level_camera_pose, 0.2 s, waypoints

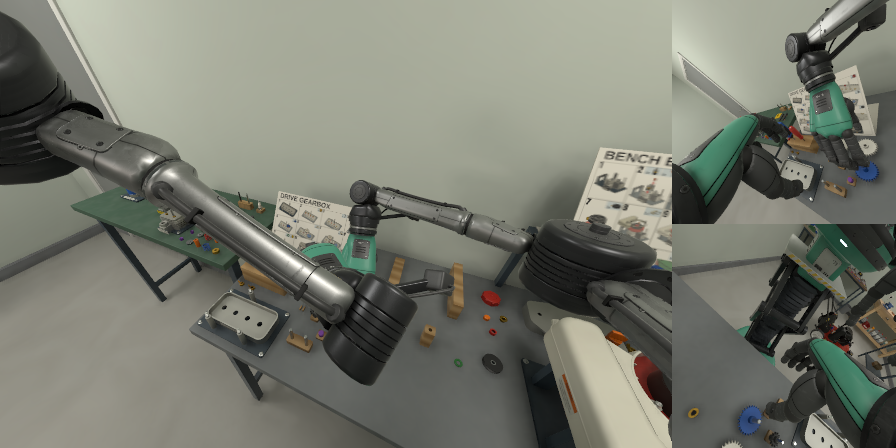R 64 432 326, 3 100 3, -22 4 -98, 65, tips 15 7 124, 21 87 125, 4 87 125, -12 87 122, -28 89 109. L -22 319 254, -16 94 31, 32 34 -88, 69, tips 15 -5 124, 24 -89 126, 6 -89 125, -10 -40 66, -21 -39 60. Base. Head 0 35. Camera 703, 0 59 80, 100 0 0
R516608332503600503478504402065t500500500i500500500m500500500r500500500l500500500 L494580314484594531532534412069t500500500i500500500m500500500r500500500l500500500 B500500500 E500500

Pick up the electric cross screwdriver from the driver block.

R516608331503600503478504402065t499500500 L494580313484594531532534412069r500499500 B518559513
